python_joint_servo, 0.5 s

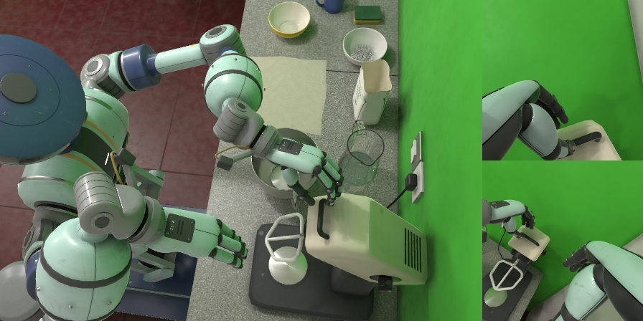R joints 137 39 -70 79 -88 116 -139, 452 -246 636, 0 0 -100, 100 0 0, 96, tips 15 -12 123, 21 106 124, 4 106 125, -13 107 122. L joints 108 11 -69 85 47 -71 78, 635 -107 526, 46 -44 -77, -86 1 -51, 26, tips 15 -27 124, 21 -68 125, 4 -68 125, -13 -67 122. Torso joints 448. Camera 593 -426 1360, -13 41 -90, 99 15 -7
right.servo_j([2.384, 0.685, -1.222, 1.378, -1.535, 2.033, -2.419])
right.gripper.move(0.096)
right.move_thumb(0.015, -0.012, 0.123)
right.move_index(0.021, 0.106, 0.124)
right.move_middle(0.004, 0.106, 0.125)
right.move_ring(-0.013, 0.107, 0.122)
left.servo_j([1.881, 0.194, -1.209, 1.475, 0.822, -1.232, 1.360])
left.gripper.move(0.026)
left.move_thumb(0.015, -0.027, 0.124)
left.move_index(0.021, -0.068, 0.125)
left.move_middle(0.004, -0.068, 0.125)
left.move_ring(-0.013, -0.067, 0.122)
torso.move(0.448)

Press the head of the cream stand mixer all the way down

right.servo_j([2.384, 0.685, -1.222, 1.376, -1.535, 2.034, -2.421])
left.servo_j([1.854, 0.135, -1.252, 1.446, 0.765, -1.209, 1.415])
left.gripper.move(0.013)
left.move_thumb(0.015, -0.030, 0.124)
left.move_index(0.021, -0.065, 0.125)
left.move_middle(0.004, -0.065, 0.125)
left.move_ring(-0.013, -0.064, 0.122)
